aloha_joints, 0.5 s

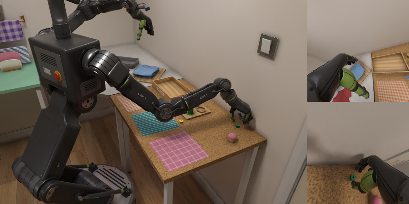R joints 31 32 24 67 -6 -76 29, 487 -648 38, 0 -2 -100, 44 -90 2, 35, tips 15 21 124, 24 72 125, 6 72 125, -10 40 66, -21 39 60. L joints 111 7 -79 89 74 -98 79, 480 -63 366, 0 0 -100, -100 0 0, 96, tips 15 12 123, 21 -106 124, 4 -106 125, -13 -107 122, -28 -104 102. Torso joints 397. Base. Camera -513 -910 731, 66 53 -52, 62 -78 -1
[1.934, 0.116, -1.387, 1.546, 1.283, -1.708, 1.385, 1.00, 0.015, 0.012, 0.123, 0.021, -0.106, 0.124, 0.004, -0.106, 0.125, -0.013, -0.107, 0.122, -0.028, -0.104, 0.102, 0.537, 0.563, 0.414, 1.177, -0.110, -1.323, 0.515, 0.37, 0.015, 0.021, 0.124, 0.024, 0.072, 0.125, 0.006, 0.072, 0.125, -0.010, 0.040, 0.066, -0.021, 0.039, 0.060, 0.397, 0.000, 0.000, 0.000]

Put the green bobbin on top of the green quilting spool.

[1.934, 0.116, -1.387, 1.546, 1.283, -1.708, 1.385, 1.00, 0.015, 0.012, 0.123, 0.021, -0.106, 0.124, 0.004, -0.106, 0.125, -0.013, -0.107, 0.122, -0.028, -0.104, 0.102, 0.526, 0.555, 0.415, 1.151, -0.114, -1.285, 0.525, 0.37, 0.015, 0.021, 0.124, 0.024, 0.072, 0.125, 0.006, 0.072, 0.125, -0.010, 0.040, 0.066, -0.021, 0.039, 0.059, 0.397, 0.000, 0.000, 0.000]
